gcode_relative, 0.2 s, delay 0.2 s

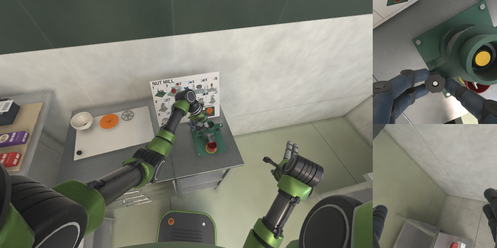R 388 -391 246, 69 -38 -62, 55 -30 78, 126, tips 0 -75 146, 12 74 147, -12 74 147. L 593 -28 132, 1 -2 -100, -30 -95 1, 18, tips 0 21 144, 12 -15 146, -12 -14 146. Base. Camera 103 4 918, 54 4 -84, 7 -100 0

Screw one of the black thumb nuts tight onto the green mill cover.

T1 G91 G1 X0.3 Y-0.3 Z-0.2
T2 G91 G1 X0.8 Y-0.4 Z0.0 A-0.3 B-0.1 C22.1 S23.8
T2 M100 (thumb) 0.0 2.8 -0.6
T2 M100 (index) 0.0 -1.3 0.2
T2 M100 (middle) 0.0 -1.5 0.4
